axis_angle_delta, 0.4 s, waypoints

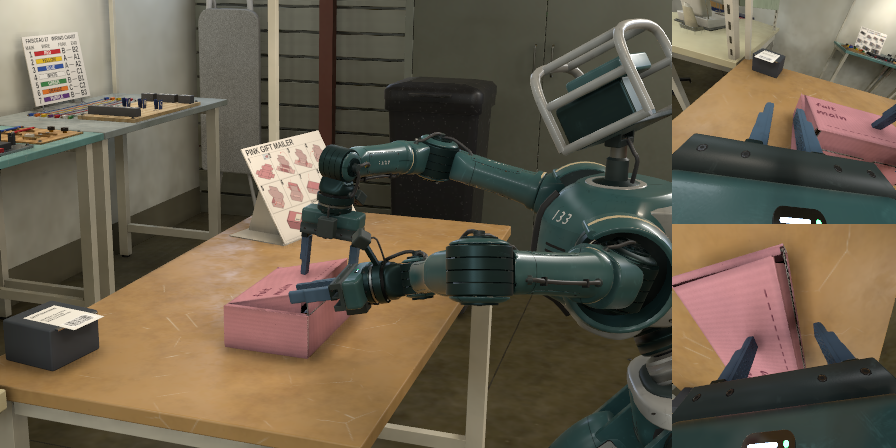R 530 -59 115, 10 0 -100, -98 20 -9, 79. L 550 137 138, 96 -16 -23, -16 -99 2, 29. Base. Camera 308 1660 660, 12 -96 -25, -99 -12 1

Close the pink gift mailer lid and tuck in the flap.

right position: -0.6 0.1 -3.0; rotation: 0.10 0.99 0.09 4.8; gripper: 7.9
left position: 0.0 0.0 -0.1; rotation: 0.68 0.50 0.54 0.8
base: 0.0 0.0 0.0
